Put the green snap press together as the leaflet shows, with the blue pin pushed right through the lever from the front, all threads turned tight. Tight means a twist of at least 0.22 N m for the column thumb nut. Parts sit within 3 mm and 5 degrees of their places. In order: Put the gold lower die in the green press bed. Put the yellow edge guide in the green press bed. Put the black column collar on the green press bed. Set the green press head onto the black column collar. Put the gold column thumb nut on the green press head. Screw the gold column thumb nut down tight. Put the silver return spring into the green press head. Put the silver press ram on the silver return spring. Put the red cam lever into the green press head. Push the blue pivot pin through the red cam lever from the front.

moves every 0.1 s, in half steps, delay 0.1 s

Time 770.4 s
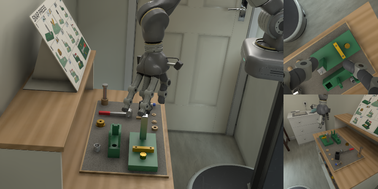C527 R520640513512598485434497425048t500463676i530622659m500535678r470624657e569520583

R497522554494536495500
R498520555494534495500
R498520555492534494500
R498520555492536494500
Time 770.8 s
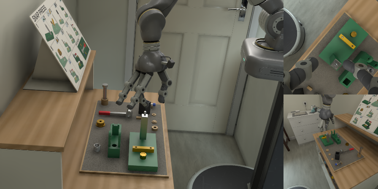C527 R519645524511596476416497446048t500463676i530622659m500535678r470624657e570518593

R499520553491536496500
R499520553491534496500
R498520555491534496500
R497522552490534497500
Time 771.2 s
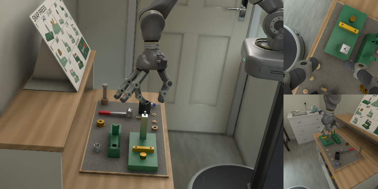C527 R518649536507594467404497471048t500463676i530622659m500535678r470624657e572517602

R499522553489534499500
R499520553489536499500
R499520553492536498500
R499520553491534500500
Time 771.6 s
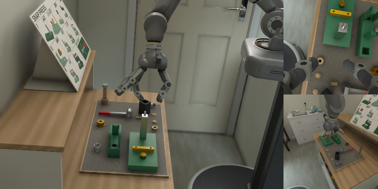C527 R518654548497591460400497499048t500463676i530622659m500535678r470624657e574517613

R499522553490534502500
R500522555490536502500
R501520554490536502500
R500520551490534502500
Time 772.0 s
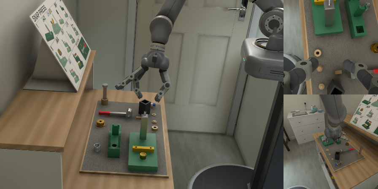C527 R517659560484588455404496527048t500463676i530622659m500535678r470624657e577519625

R500520551492534503500
R499522553491536505500
R500522551491534505500
R500518547491532505500
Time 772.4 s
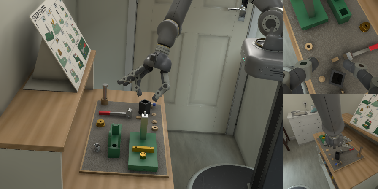C527 R517663570472585455413497549048t500463676i530622659m500535678r470624657e580523636

R500516542493530505500
R501514531496522505500
R500508518496512503500
R498504508499506502500
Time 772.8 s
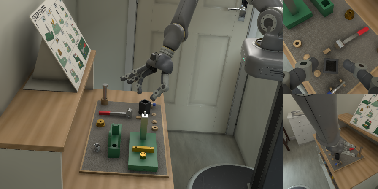C527 R517666578460582458424497565048t500463676i530622659m500535678r470624657e585530650

hold
hold
R501508498
R500518500
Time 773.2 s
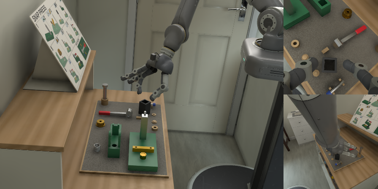C527 R517667578459582459425496566048t500463676i530622659m500535678r470624657e584531651

R500530500501500498500
R500538500
R498534499
R500526500
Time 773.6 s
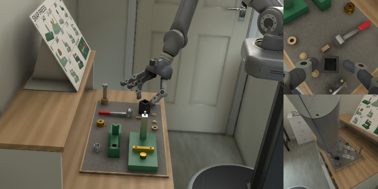C527 R517674578460582459425497566048t500463676i530622659m500535678r470624657e581536652

R502516501
R500508500
R500504500
hold
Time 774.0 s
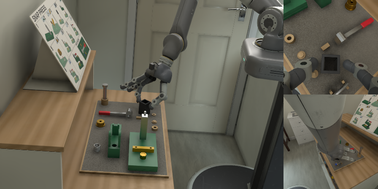C527 R517677578460582459425497566048t500463676i530622659m500535678r470624657e579540653

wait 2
R500500500t500505500i500503497m500495500
R500502500
Rt500505500m500495500
R500502500t500505500i500503497m500495500
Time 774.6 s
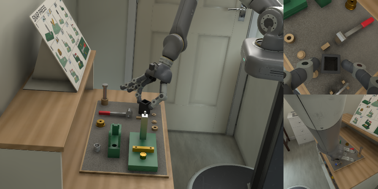C527 R517677578460582459425497566039t500468676i530622660m500530678r470624657e579540653

Rt500505500m500495500
Rt500505500m500495500
Rt500500501m500499500
Rt500503499i500503497m500494498r500499501
Rt500508497i500499501m500487495r500495504
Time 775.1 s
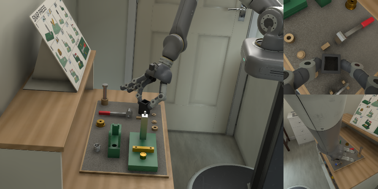C527 R517677578460582459425497566033t500470676i530621660m500527678r470624657e579541653

Rt500512496i500495504m500482494r500493506
Ri500493506r500492506
R500494500i500492506m500483495r500492506
R500488496i500493505r500492506
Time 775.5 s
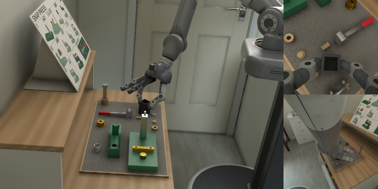C527 R517677578460582459425497566030t500472676i530616665m500526677r470617663e579540653

R501474485500506500500i500495504r500492505
R500458471500514500500r500492505
R499444451500520500500r500492505
R498436435500528500500r500492505
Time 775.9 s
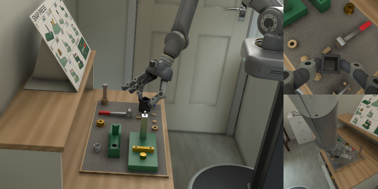C527 R516670574457582462430497571030t500472676i530608670m500526678r470608669e579532646

R499436424500532500500i500499500r500492504
R499440418500534500500r500492504
R498442415502536501500i500497501r500493504
R498442417502536501500i500494503
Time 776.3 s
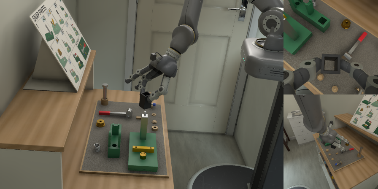C527 R516656557449582473450497587030t500472676i530607670m500526678r470598674e578518623

R498440417500536500500i500493504
R497440419500536500500i500492504
R496442416502534501500
R496448416502534501500e515484414
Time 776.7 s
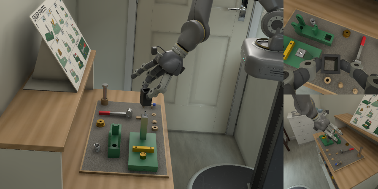C527 R515643539444582489476497597030t500472676i530599674m500525678r470595676e583507597

R498466421501534498500i500496501e495504431
R498488435501530498500e480518440
R498508457500518500500
R500520482500508500500
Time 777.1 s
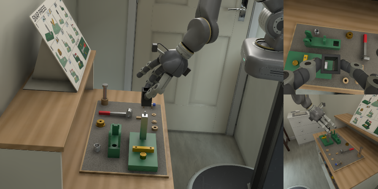C527 R515637523443582502499497600030t500472676i530594676m500525678r470595676e580510584

R501514498
hold
hold
R500500500
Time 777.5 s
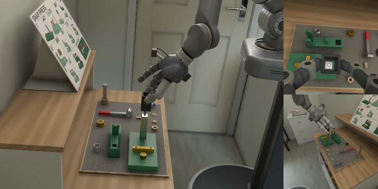C527 R515640522443582504501496600030t500472676i530594676m500525678r470595677e579511583

hold
R500502500
R500506500
R498518499
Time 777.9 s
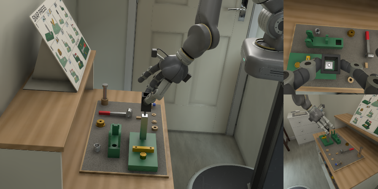C527 R515641522443582504501497600030t500472676i530594676m500525678r470595677e578511582

R498530499
R498532499
R500530500499500502500
R502536501
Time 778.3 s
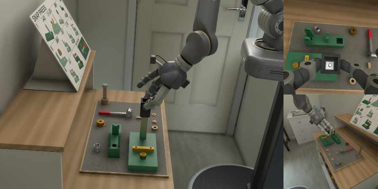C527 R514647522443582504501497600030t500472676i530594676m500525678r470595677e575515581

R500546500
R501554498e465538490
R500556500
R500558500
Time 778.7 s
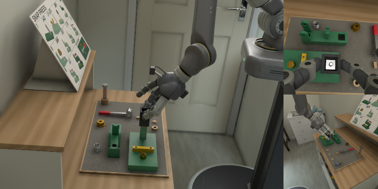C527 R514659522443582504501497600030t500472676i530594676m500526678r470595677e567524578

R500556500
R500548500
R500538500
R500522500
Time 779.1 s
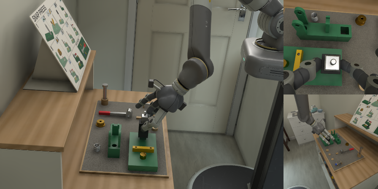C527 R514670522443582503501497600030t500472675i530594676m500526678r470595677e562532574

R500510500
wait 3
Rt500506499m500491498
R500498500t500501500m500499500
Rt500498500m500501500
R500498500t500497500m500503500
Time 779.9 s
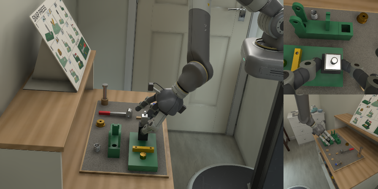C527 R514671522443582503501497600033t500471676i530594676m500527678r470595677e561532574

Rt500496500m500503500
Rt500496500i500502499m500504500r500502499
Ri500510495r500510495
Ri500516492r500517491
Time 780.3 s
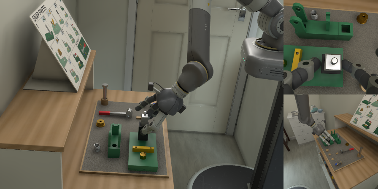C527 R514671522443582503501497600041t500467676i530597675m500531678r470597675e561532574

R500498500t500494500i500521488m500506500r500518489
R500490500t500494500i500516490m500506500r500515490
R502480501i500513490r500511491e506486510
R502466501i500509493r500510492e514478513
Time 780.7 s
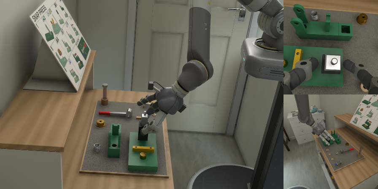C527 R514669522443582503501497600050t500462676i530616664m500536678r470615665e562532574

R499456502i500507495r500507494
R500448500i500504497r500505496
R500442500
R500434500r500501499
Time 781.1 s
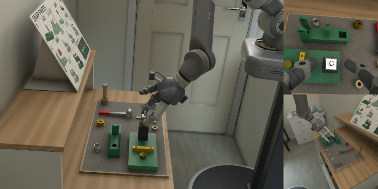C527 R514659522442582503501497600053t500461676i530624658m500537678r470624657e566525577

R496430500500494500500i500502498e537454529
R487434498500480500500i500502498
R482456500500470500500r500502498
R478488500498464499500r500504497
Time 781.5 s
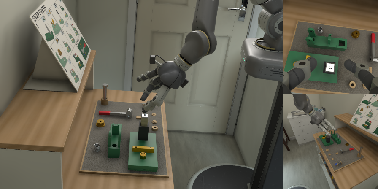C527 R512645521442582497491497600053t500461676i530623659m500538678r470622660e575515583

R477510498498462499500i500503497
R477518498498462499500r500502498
R479518499498464499500
R476518500498464499500e477524544
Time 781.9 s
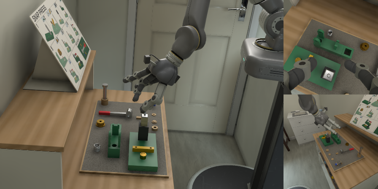C527 R508646521446582481463497593053t500461676i530623659m500538678r470625657e573515592

R476520500498462499500
R476518500497462501500
R477518498497462501500
R477518498498464499500
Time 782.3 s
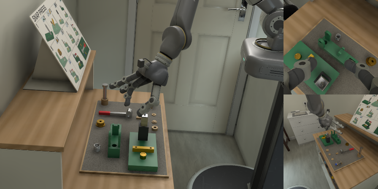C527 R502651520455582464435498576053t500461676i530622659m500538678r470625657e568521601

R476520500500464500500
R475518497500462500500
R475518497498462499500
R476516495498464499500
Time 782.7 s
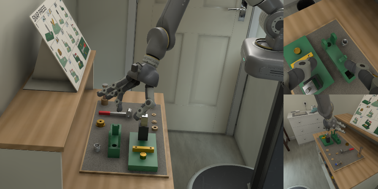C527 R497655519468582452416498554053t500461676i530622659m500538678r470625657e567522592

R477518498498464499500
R477516498500464500500
R477518498501464498500
R475520497501464498500
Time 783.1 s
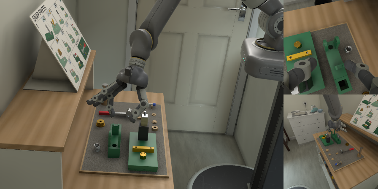C527 R492659518483582445404499528053t500461676i530622659m500538678r470625657e562529587

R475522497500464500500
R477526498498468499500
R482528496498474499500
R490526497500482500500
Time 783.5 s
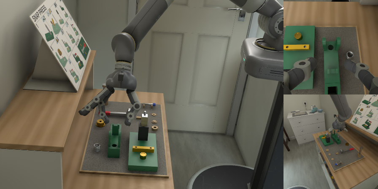C527 R487665517498582442400500503053t500461676i530622659m500538678r470625657e555541585

R496516500500492500500
R497506501
hold
hold
